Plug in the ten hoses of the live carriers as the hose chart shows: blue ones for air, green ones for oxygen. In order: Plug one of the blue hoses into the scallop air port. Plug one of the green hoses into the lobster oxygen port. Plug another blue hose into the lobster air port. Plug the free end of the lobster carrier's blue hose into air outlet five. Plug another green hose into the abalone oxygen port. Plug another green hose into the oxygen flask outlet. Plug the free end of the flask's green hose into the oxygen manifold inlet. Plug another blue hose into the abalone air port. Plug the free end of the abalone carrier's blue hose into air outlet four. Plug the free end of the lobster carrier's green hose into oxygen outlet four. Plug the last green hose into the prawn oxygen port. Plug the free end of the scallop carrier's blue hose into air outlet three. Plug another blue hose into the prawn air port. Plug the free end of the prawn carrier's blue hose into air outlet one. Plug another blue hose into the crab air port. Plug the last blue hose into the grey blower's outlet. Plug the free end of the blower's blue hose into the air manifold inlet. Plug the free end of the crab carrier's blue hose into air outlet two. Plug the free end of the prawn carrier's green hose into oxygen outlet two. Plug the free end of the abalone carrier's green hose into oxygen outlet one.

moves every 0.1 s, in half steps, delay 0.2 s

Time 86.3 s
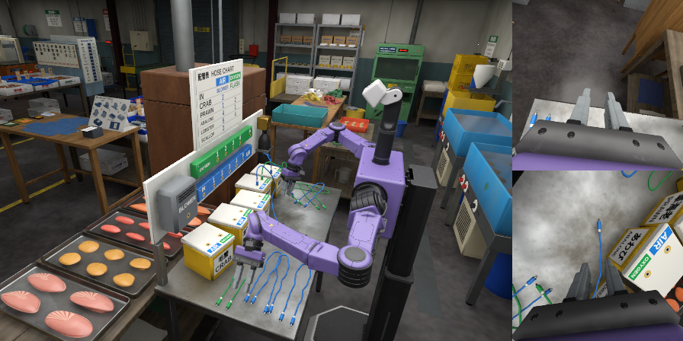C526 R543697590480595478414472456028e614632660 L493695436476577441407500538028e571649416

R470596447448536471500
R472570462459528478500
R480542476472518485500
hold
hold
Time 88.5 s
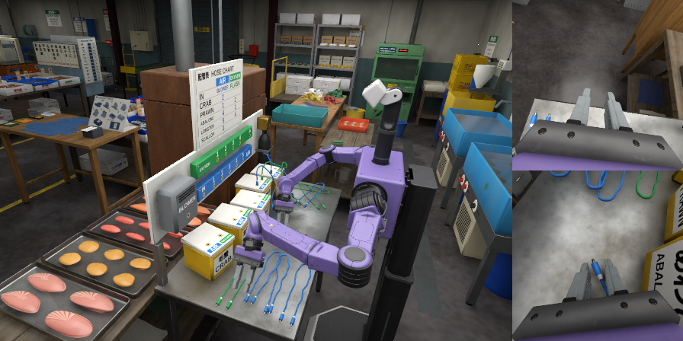C526 R538729569491579439402482491028e606663652 L492695436476577441407500538028e571649416

hold
R501502502500500500472
hold
R500500500
hold
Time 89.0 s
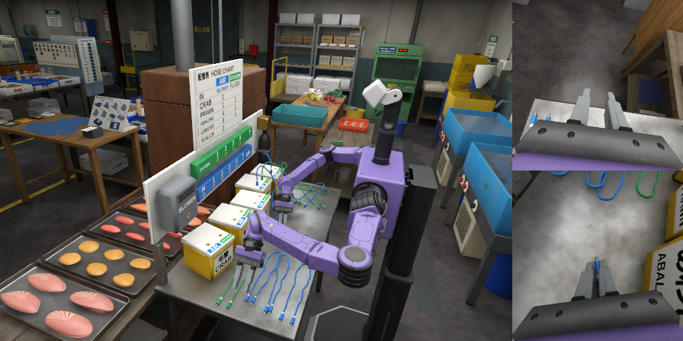C526 R538730569491579439402482491011e606663652 L493695436476577441407500538028e571649416

hold
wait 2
R500484500
R499462496499506498500
R497428486497522499500
R496400474494540500500
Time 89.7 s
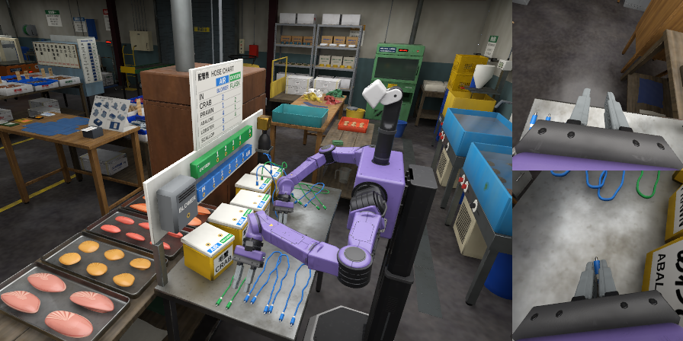C526 R538729568491579439402482491011e606663652 L492695436476577441407500538028e571649416

R495372472491558504500
R497354477487572505500e535450533
R496348495484580504500e539450532
R493350514484586504500e536456526
R484360536484588504500
